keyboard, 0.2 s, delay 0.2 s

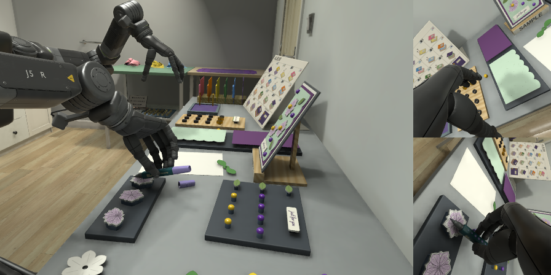R -95 266 570, 44 89 -12, 28 0 96, 12, tips 16 34 124, 21 60 125, 4 61 125, -12 55 122, -28 57 109. L -142 136 983, 0 100 0, -100 0 6, 96, tips 15 12 123, 21 -106 124, 4 -106 125, -13 -107 122, -28 -104 102. Base. Camera 325, 1 32 95, 100 -3 0

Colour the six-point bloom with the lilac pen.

R> s4 x11 ring -1 0 0
